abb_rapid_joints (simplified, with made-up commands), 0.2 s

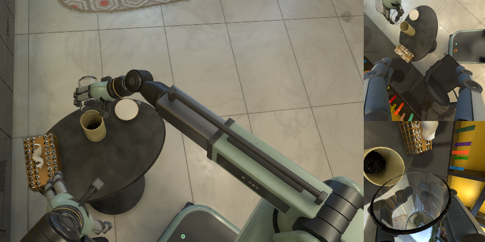R joints 6 76 155 46 -45 -71, 759 -117 905, 62 45 -64, 47 44 77, 14, tips 0 -32 144, 12 -2 144, -12 0 145. L joints 1 115 11 15 -103 0, 490 114 1152, 21 -25 -94, -97 5 -23, 126, tips 0 75 145, 12 -74 147, -12 -74 147. Torso joints 688. Camera 337 112 1880, 12 -36 -93, -80 -58 12
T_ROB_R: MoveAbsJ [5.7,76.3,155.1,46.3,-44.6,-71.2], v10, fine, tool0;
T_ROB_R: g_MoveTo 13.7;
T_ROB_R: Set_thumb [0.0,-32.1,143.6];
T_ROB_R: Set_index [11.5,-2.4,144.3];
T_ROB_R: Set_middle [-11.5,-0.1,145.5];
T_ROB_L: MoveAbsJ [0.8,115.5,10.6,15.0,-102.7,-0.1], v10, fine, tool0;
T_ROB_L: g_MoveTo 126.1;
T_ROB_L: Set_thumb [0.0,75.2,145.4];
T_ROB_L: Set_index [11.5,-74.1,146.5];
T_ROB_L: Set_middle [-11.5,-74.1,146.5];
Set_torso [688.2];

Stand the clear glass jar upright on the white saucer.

T_ROB_R: MoveAbsJ [7.5,77.1,163.0,46.0,-50.4,-60.1], v200, fine, tool0;
T_ROB_R: g_MoveTo 0.0;
T_ROB_R: Set_thumb [0.0,-16.8,140.8];
T_ROB_R: Set_index [11.5,-15.6,138.5];
T_ROB_R: Set_middle [-11.5,-14.9,138.7];
